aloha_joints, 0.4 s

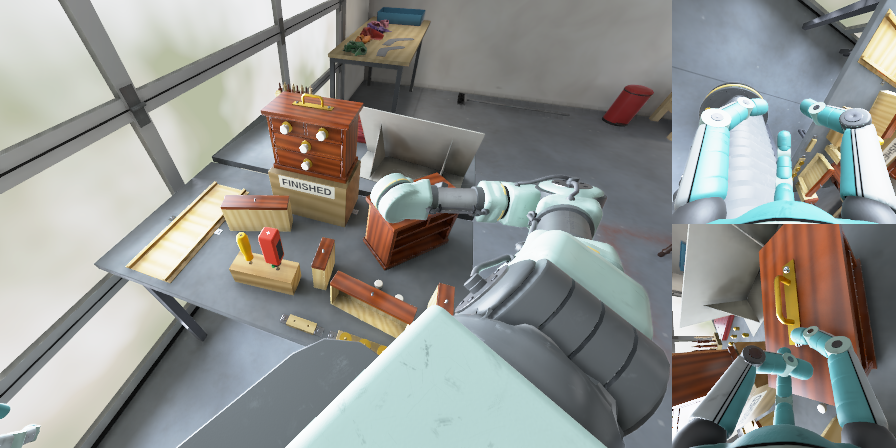R joints 11 73 -28 128 62 -129 -31, 392 -557 1019, 35 -71 -61, -27 55 -79, 23, tips 0 24 114, 15 9 147, -15 9 147. L joints 60 66 -60 136 105 -104 -88, 405 268 1050, 28 -14 -95, 95 -8 29, 43, tips 0 30 147, 26 -15 147, -26 -15 147. Torso joints 475. Base. Head -40 47. Camera 85 -52 1511, 52 -44 -73, -64 -77 0
[1.055, 1.155, -1.042, 2.370, 1.832, -1.811, -1.533, 0.30, 0.000, 0.030, 0.147, 0.026, -0.015, 0.147, -0.026, -0.015, 0.147, 0.187, 1.277, -0.485, 2.233, 1.090, -2.243, -0.536, 0.16, 0.000, 0.024, 0.114, 0.015, 0.009, 0.147, -0.015, 0.009, 0.147, 0.475, 0.000, 0.000, 0.000, -0.698, 0.820]

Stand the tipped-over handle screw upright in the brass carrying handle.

[1.055, 1.155, -1.042, 2.370, 1.832, -1.811, -1.533, 0.30, 0.000, 0.029, 0.146, 0.026, -0.015, 0.147, -0.026, -0.015, 0.146, 0.180, 1.268, -0.494, 2.222, 1.062, -2.223, -0.544, 0.16, 0.000, 0.024, 0.114, 0.015, 0.009, 0.147, -0.015, 0.009, 0.147, 0.475, 0.000, 0.000, 0.000, -0.696, 0.820]
